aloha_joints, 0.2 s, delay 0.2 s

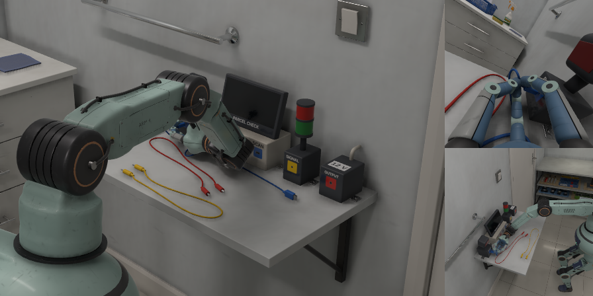R joints 1 77 53 101 75 -50, 677 228 826, 32 95 -7, 95 -32 1, 0, tips 0 -3 146, 8 6 146, -9 -1 144. Torso joints 250. Base. Camera -916 -806 1666, 79 44 -43, 49 -87 1
[0.014, 1.346, 0.925, 1.762, 1.317, -0.881, 0.00, 0.000, -0.003, 0.146, 0.008, 0.006, 0.146, -0.009, -0.001, 0.144, 0.250, 0.000, 0.000, 0.000]

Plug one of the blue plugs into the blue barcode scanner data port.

[0.011, 1.333, 0.949, 1.795, 1.278, -0.902, 0.28, 0.000, 0.026, 0.123, -0.025, -0.015, 0.114, 0.025, -0.015, 0.114, 0.250, 0.000, 0.000, 0.000]
